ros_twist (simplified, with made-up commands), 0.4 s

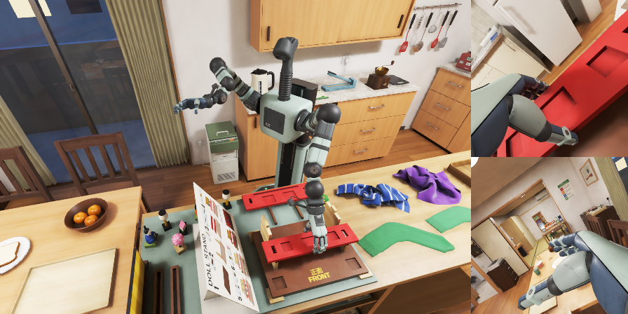R 586 -135 459, 87 49 -8, 49 -87 8, 81, tips 13 -10 103, 18 89 104, 3 90 105, -11 90 102. L 525 523 117, 10 -5 -99, -51 -86 -1, 75, tips 13 3 104, 18 -84 105, 3 -85 105, -10 -85 102. Base. Camera 1069 724 942, -52 -59 -62, -73 68 -3

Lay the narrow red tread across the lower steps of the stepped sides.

right_twist: {linear: {x: 0.000, y: 0.000, z: 0.000}, angular: {x: 0.00, y: 0.00, z: 0.00}}
right_gripper: {position: 0.081}
right_thumb: {thumb_x: 0.000, thumb_y: 0.000, thumb_z: 0.000}
right_index: {index_x: 0.000, index_y: 0.000, index_z: 0.000}
right_middle: {middle_x: 0.000, middle_y: 0.000, middle_z: 0.000}
right_ring: {ring_x: 0.000, ring_y: 0.000, ring_z: 0.000}
left_twist: {linear: {x: -0.002, y: -0.004, z: -0.014}, angular: {x: -0.02, y: -0.01, z: 0.00}}
left_gripper: {position: 0.060}
left_thumb: {thumb_x: 0.000, thumb_y: 0.000, thumb_z: 0.000}
left_index: {index_x: 0.000, index_y: 0.000, index_z: 0.000}
left_middle: {middle_x: 0.000, middle_y: 0.000, middle_z: 0.000}
left_ring: {ring_x: 0.000, ring_y: 0.000, ring_z: 0.000}
cmd_vel: {linear: {x: 0.000, y: 0.000}, angular: {z: 0.000}}
